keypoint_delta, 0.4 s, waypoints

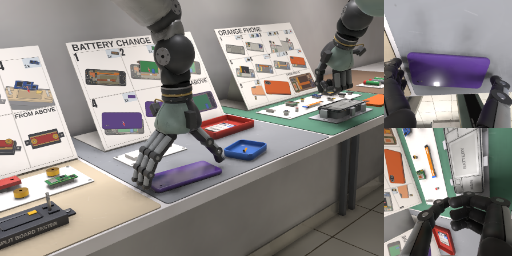R 367 225 1146, -20 86 46, 46 50 -74, 0, tips 0 0 145, 23 11 108, 0 11 108, -23 11 108. L -36 302 749, 0 100 0, 84 0 54, 126, tips 0 92 134, 23 -90 136, 0 -91 136, -23 -90 136. Camera 318, -2 27 96, 100 6 0

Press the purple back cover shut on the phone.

R500500499499499501499499501t500500500i500500500m500502501r500500500 L510474507523482513524516515t500501499i500500500m500499500r500500500
